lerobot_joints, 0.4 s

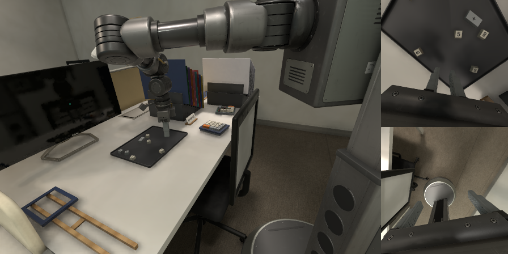R joints 124 25 -103 141 -67 21 -153, 351 -163 1034, 0 0 -100, 0 -100 0, 110. L joints 92 88 -115 112 -68 -9 22, 313 559 807, 0 0 -100, 100 0 0, 24. Torso joints 709. Camera -436 486 1184, 90 -4 -43, -7 -100 -6
{"right_j1.pos": 124.3, "right_j2.pos": 25.2, "right_j3.pos": -103.0, "right_j4.pos": 141.2, "right_j5.pos": -66.8, "right_j6.pos": 20.9, "right_j7.pos": -153.2, "right_grip.pos": 100, "left_j1.pos": 91.5, "left_j2.pos": 88.1, "left_j3.pos": -115.1, "left_j4.pos": 112.4, "left_j5.pos": -67.8, "left_j6.pos": -8.5, "left_j7.pos": 22.4, "left_grip.pos": 22, "t1.pos": 709.1}

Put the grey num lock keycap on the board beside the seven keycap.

{"right_j1.pos": 124.3, "right_j2.pos": 25.2, "right_j3.pos": -103.0, "right_j4.pos": 141.2, "right_j5.pos": -66.8, "right_j6.pos": 20.9, "right_j7.pos": -153.3, "right_grip.pos": 100, "left_j1.pos": 89.0, "left_j2.pos": 96.7, "left_j3.pos": -112.0, "left_j4.pos": 95.8, "left_j5.pos": -66.9, "left_j6.pos": -2.5, "left_j7.pos": 3.9, "left_grip.pos": 22, "t1.pos": 709.1}
